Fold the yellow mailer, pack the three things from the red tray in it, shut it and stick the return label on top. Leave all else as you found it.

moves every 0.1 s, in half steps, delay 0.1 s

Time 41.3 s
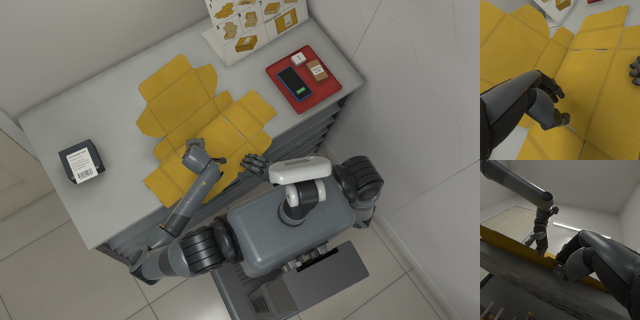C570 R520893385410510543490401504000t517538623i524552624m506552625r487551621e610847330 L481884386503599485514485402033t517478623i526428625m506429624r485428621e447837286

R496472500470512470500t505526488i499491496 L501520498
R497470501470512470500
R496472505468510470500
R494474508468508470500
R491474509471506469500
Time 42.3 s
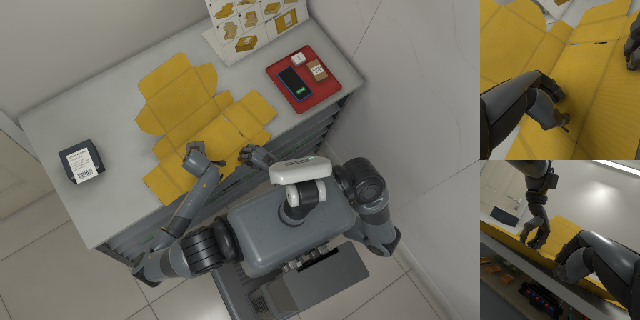C570 R517884387439574529445435552000t517537623i524551623m506551625r487551621e622836307 L481889386504599487515486402033t517478623i526429625m506429624r485428621e448838284

R487486518463494476500
R486488520462494478500
R486490520461494480500 Li500499500
R487492518461494480500
R489494519460494481500
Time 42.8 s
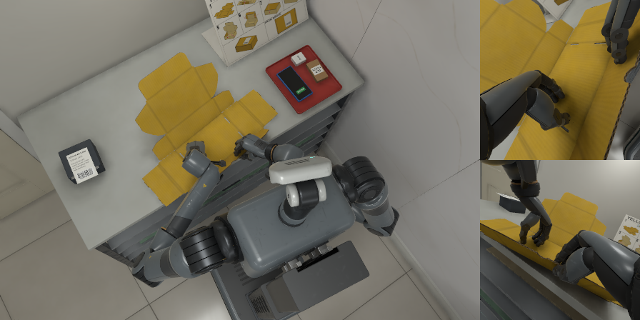C570 R514880391456590498431468565000t517536623i524551623m506551624r487550620e625841325 L481889386504599487515486402033t517478623i526429625m506429624r485428621e448838284

R489496519459494483500 Li500499500
R489498519457494484500t505528487r500495497
R489500519456494486500e468506578 L500498500
R489502519456494486500r500497498 L498474499
R491502515459496488500t504528487r500499499 L498444499
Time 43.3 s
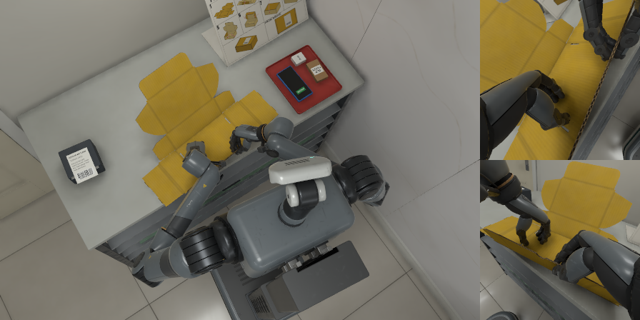C570 R511879394471588463424503565000t518536623i524551624m506551624r487549619e620843349 L481889386504599486515486402033t517478623i526428625m506429624r485428621e449838284

R496502509473498492500 L500430500
R498502504r500501500 L500428500
L500428500i500501500e483488518
R501502498497504501500 L498430499501500498500t500503500i500498500m500497500r500497500
R500500500497516501500 L486454491505496489500
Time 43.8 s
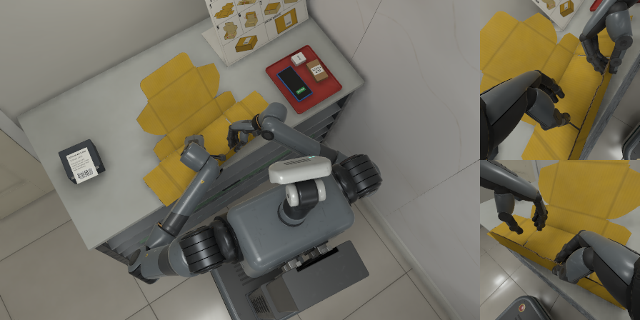C570 R510879396477581446423519561000t518537623i524552624m506551624r487550618e615843357 L480872386504599486515486402033t517478623i526428625m506429624r485428621e445835287

R498498504497530501500 L475480482512490479500
R498498504498536499500t503528487r500500501 L470492475515488474500i500499500
R498500504498538499500 L468492474515488472500
R497500505499538502500 L467492476515488472500
R497502505499536502500 L469492477515490472500
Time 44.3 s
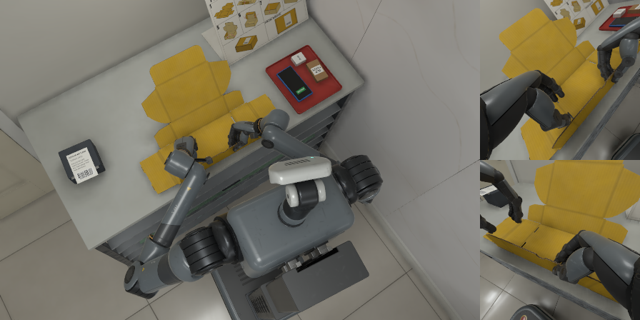C570 R509878397465581453441520578000t517537623i524551624m506551624r487551619e614845348 L475865382523597497521492402039t517481623i526426625m506426624r485425621e444833274

R498508504498522499500 L469494477515490474500
R499510502498508499500 L469494477515488474500
R502510501 L468496478515488472500
L467498487515494474500
L464512512511506481500
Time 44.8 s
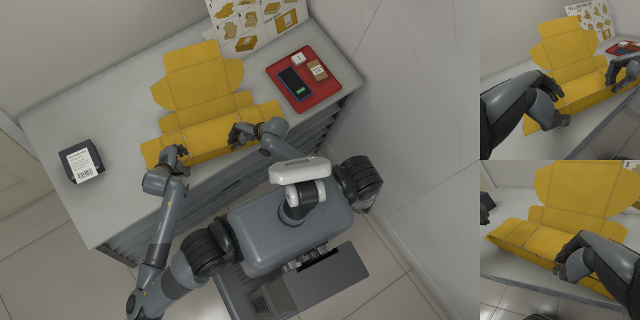C570 R508879398457581460455519587000t517537623i524551624m506551623r487551619e612847341 L467863376546588514530500405039t517481623i526426625m506426624r485425621e448828256

L463520536506516487500
L474514532503514493500
hold
hold
hold
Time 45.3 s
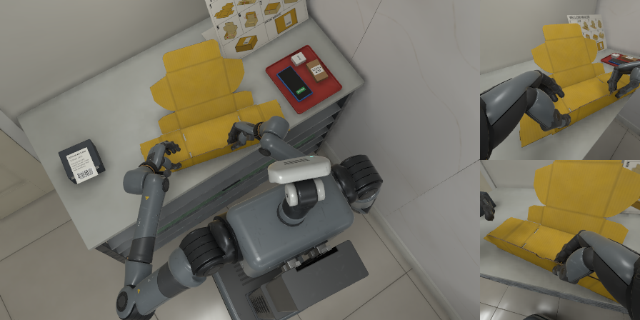C570 R508879399457581460455520587000t517537623i524551624m506551623r487551619e612847341 L460865380557581515522503403039t517481623i526426625m506426624r485425621e442824259

hold
hold
L501502503
L501502503
hold
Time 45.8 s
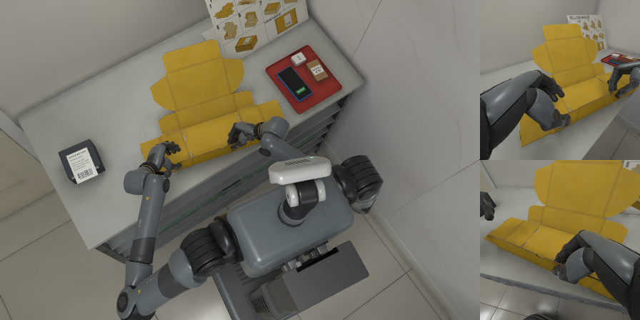C570 R508879398457581460455519587000t517537623i524551624m506551623r487551620e612847341 L461865380557581515523503403039t517481623i526426625m506426624r485425621e443825259

L501500503
hold
hold
L505538498499498502500
L509572500499496502500
Rt502528487m500491496 L497570516
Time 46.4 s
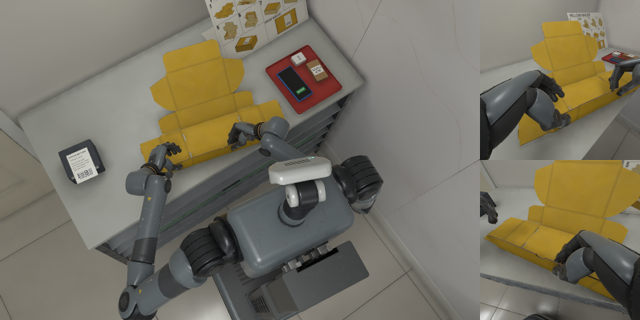C570 R508879398457581460455519587000t517537623i524551624m506551623r487551620e612847341 L462871380556581516524502403039t517481623i526426625m506426624r485425621e443826259

L482546538
L481522555
L491508562
L508500563
L525500560
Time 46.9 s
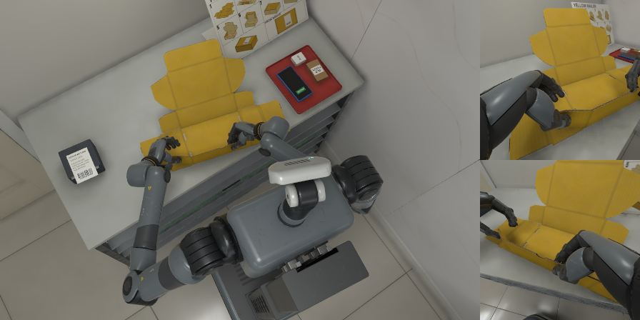C570 R508879399457581460455519587000t517537623i524552624m506551623r487551620e612847341 L459879392556581516524502403040t517483623i526426625m506426624r485425621e444831270

L541500550t500498501
L554500536
L561500520
L557492505t501497500
L514464493
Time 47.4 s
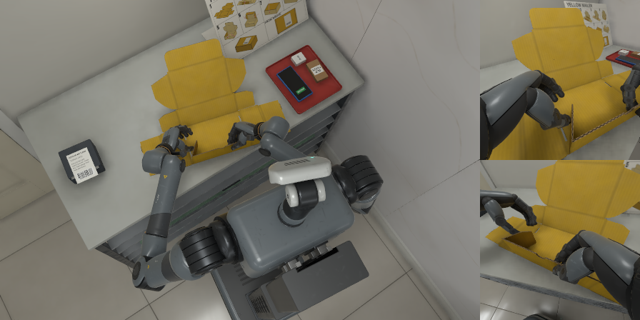C570 R508879398457581460455519587000t517537623i524552624m506551623r487551619e612847341 L472879401556582516524502403039t516481624i526426625m506426624r485425621e449837280

L461436488503498499500
L419452493511492496500
L402488503518488495500t501501500
L394516510522484495500t500502500
L395530517525482494500
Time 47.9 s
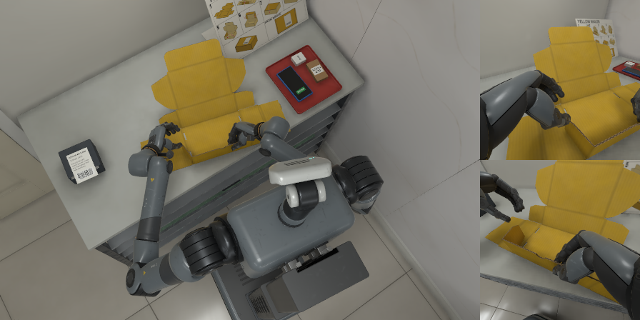C570 R508879398457581460455519587000t517537623i524552624m506551623r487551620e612847341 L457870401556578527530511405038t517480624i526426625m506426624r485425621e445834276

L406546527523482493500
L421556536520484494500
Rt502529486r500500501 L456568552512488497500
L492574565504494500500
L524558562
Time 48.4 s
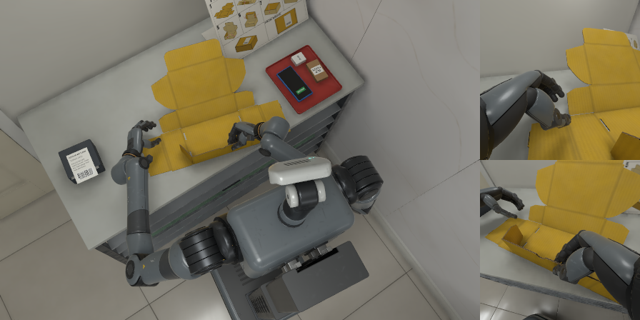C570 R508879398457581460455519587000t517537623i524552624m506551623r487552620e612847341 L437884411555569547543524413039t517481624i526426625m506426624r485425621e444834283

Rr500498499 L541532545
L540496503
L537474464r500500501
L534456450
L543458450
